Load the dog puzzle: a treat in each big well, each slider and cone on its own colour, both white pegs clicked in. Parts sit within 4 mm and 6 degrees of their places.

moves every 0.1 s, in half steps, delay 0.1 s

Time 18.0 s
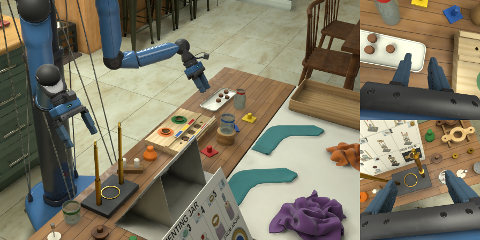C531 R432713564548580464440500420094e382720640 L544756741553579469450499413034e437720739

L525500565502486499500
L517500543500492500500
L507500521
L502500506
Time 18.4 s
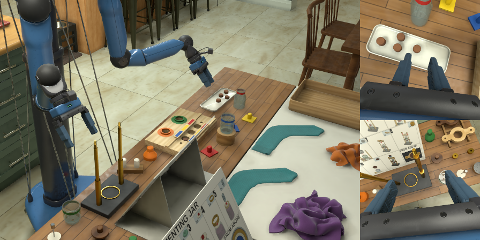C531 R432713564548580464440500420094e382720640 L550757757556579474459499409034e444720742

hold
hold
hold
hold
L509510497
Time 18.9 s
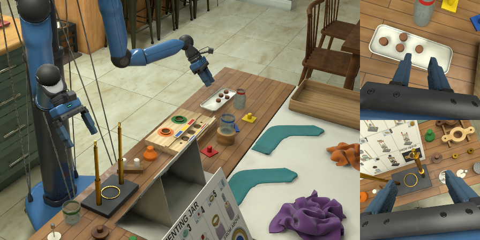C531 R432713564548580464440500420094e382720640 L550757757556579475459499409034e444720742

L518522491
L531534485
L540546482
L545550482502498499500
